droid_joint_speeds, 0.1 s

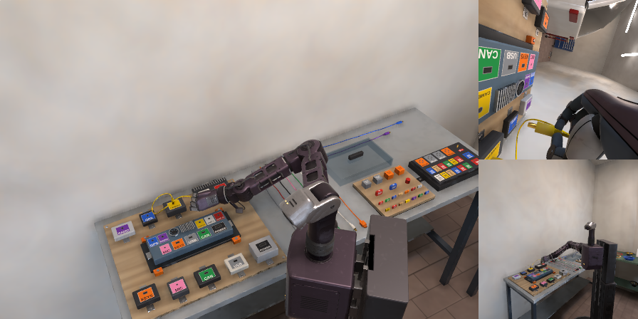R joints 65 84 -90 116 -20 -21 38, 523 -333 155, 80 -38 -47, 50 86 15, 0, tips 13 31 89, 16 44 91, 5 38 53, -9 35 47, -18 35 43. Torso joints 687. Base. Camera 21 678 1311, 23 -72 -65, -97 -25 -6

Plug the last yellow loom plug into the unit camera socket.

[-0.08, -0.03, 0.01, -0.06, -0.20, -0.01, 0.17, 1.00, 0.000, 0.000, 0.000, 0.000, 0.000, 0.000, 0.000, 0.000, 0.000, 0.000, 0.000, 0.000, 0.000, 0.000, 0.000, 0.001, 0.000, 0.000, 0.00]
